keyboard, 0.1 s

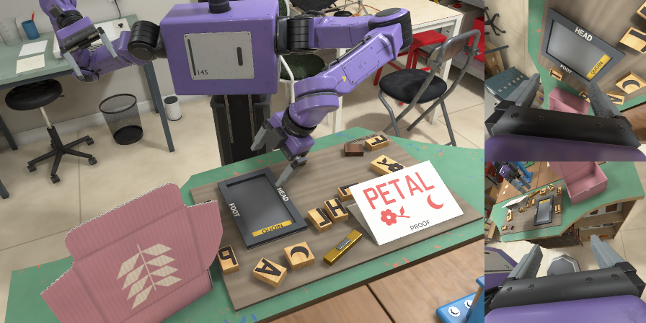R -433 418 996, 47 67 -58, -86 22 -46, 94. L 9 559 695, -45 87 18, 47 41 -78, 94. Base. Camera 738, -6 62 78, 100 10 0

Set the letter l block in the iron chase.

L> d20 f9 s6 k1 e2 l6
